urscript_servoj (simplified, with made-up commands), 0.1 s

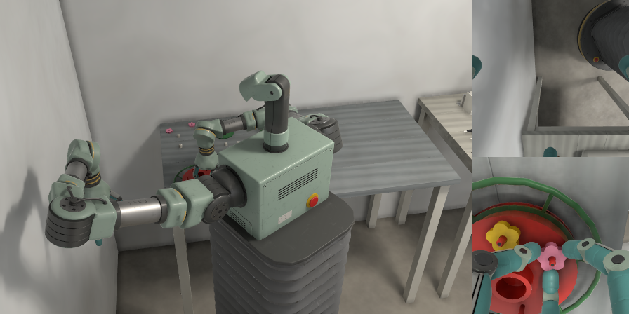R joints 67 24 -87 89 -141 101 99, 503 -96 50, -1 0 -100, -43 90 1, 27, tips 0 -20 146, 20 11 146, -19 11 146. L joints 5 110 -1 128 -101 98 -84, 303 423 317, 0 0 -100, 0 -100 0, 142, tips 0 82 147, 71 -41 147, -71 -41 147. Torso joints 486. Base. Camera -778 765 1352, 63 -49 -61, -63 -78 -2
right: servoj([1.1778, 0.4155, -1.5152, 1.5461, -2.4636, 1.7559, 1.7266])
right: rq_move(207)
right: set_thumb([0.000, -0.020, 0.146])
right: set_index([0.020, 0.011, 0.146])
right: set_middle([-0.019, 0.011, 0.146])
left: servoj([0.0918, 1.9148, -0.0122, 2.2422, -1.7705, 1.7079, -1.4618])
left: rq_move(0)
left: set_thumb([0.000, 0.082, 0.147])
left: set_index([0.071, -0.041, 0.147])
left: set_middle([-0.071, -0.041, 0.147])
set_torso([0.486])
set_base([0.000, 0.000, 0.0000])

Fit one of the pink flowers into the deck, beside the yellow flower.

right: servoj([1.1786, 0.4155, -1.5151, 1.5469, -2.4634, 1.7569, 1.7267])
right: rq_move(211)
right: set_thumb([0.000, -0.019, 0.146])
right: set_index([0.020, 0.012, 0.146])
right: set_middle([-0.019, 0.011, 0.147])
set_base([0.000, 0.000, 0.0001])
